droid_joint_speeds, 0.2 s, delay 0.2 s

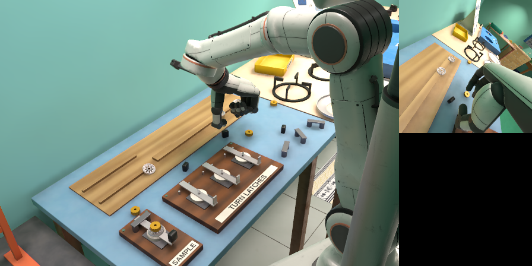R joints -12 11 108 -62 75 82, 595 -13 64, -1 0 -100, 34 -94 -1, 25, tips 24 34 155, 24 99 156, 9 61 105, -14 57 94, -31 56 84. Torso joints 359. Base. Camera -288 490 736, 75 -34 -57, -44 -90 -4

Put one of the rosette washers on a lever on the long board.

[0.13, 0.57, -0.71, -0.01, 0.09, -0.15, 0.82, 0.000, 0.000, 0.000, 0.000, 0.000, 0.000, 0.000, 0.000, 0.000, 0.000, 0.000, 0.000, 0.000, 0.000, 0.000, 0.000, 0.000, 0.000, 0.00]
